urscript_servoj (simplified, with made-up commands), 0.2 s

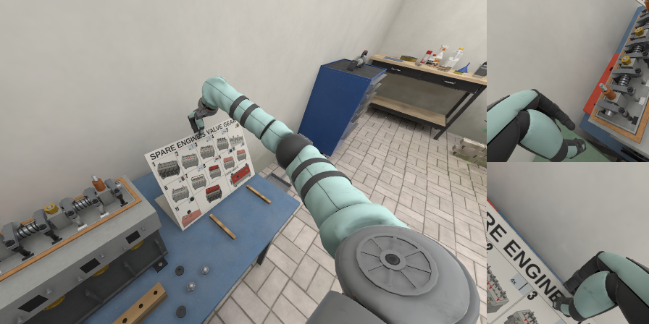R joints 72 50 -33 59 89 -87 28, 685 -316 958, -9 -2 -100, 97 22 -9, 0, tips 12 30 104, 15 42 105, 3 42 105. L joints 39 93 -6 120 112 -88 57, 462 332 1071, 0 0 -100, -98 21 0, 8, tips 13 -25 105, 13 -54 106, 5 -36 62. Torso joints 213. Base. Head -39 34. Camera 149 -54 1344, 55 -52 -65, -62 -78 10
right: servoj([1.2529, 0.8686, -0.5834, 1.0371, 1.5475, -1.5258, 0.4972])
right: rq_move(255)
right: set_thumb([0.012, 0.030, 0.104])
right: set_index([0.015, 0.042, 0.105])
right: set_middle([0.003, 0.042, 0.105])
left: servoj([0.6831, 1.6273, -0.1107, 2.1025, 1.9607, -1.5393, 0.9940])
left: rq_move(231)
left: set_thumb([0.013, -0.025, 0.105])
left: set_index([0.013, -0.054, 0.106])
left: set_middle([0.005, -0.036, 0.062])
set_torso([0.213])
set_base([0.000, 0.000, 0.0000])
set_head([-0.6743, 0.5850])

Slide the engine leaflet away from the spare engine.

right: servoj([1.2660, 0.8699, -0.5531, 0.9304, 1.5666, -1.4971, 0.3506])
right: rq_move(254)
right: set_thumb([0.015, 0.045, 0.098])
right: set_index([0.016, 0.031, 0.101])
right: set_middle([0.003, 0.039, 0.103])
left: set_middle([0.005, -0.036, 0.061])
set_base([0.000, 0.000, -0.0001])
set_head([-0.6717, 0.5853])
